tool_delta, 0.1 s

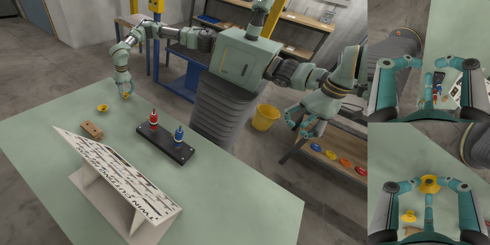R -269 648 845, 0 100 0, 81 0 -59, 38, tips 0 -26 146, 24 14 146, -24 14 146. L 436 370 386, 0 100 0, 5 0 -100, 29, tips 0 22 133, 19 -11 132, -20 -11 132. Base. Camera 685, 10 71 70, 99 -13 0

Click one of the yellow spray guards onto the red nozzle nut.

R500500501500500500482t500506498i494496498m507496498 L500500500500500500499t500500500i500500500m500500500 B500500500
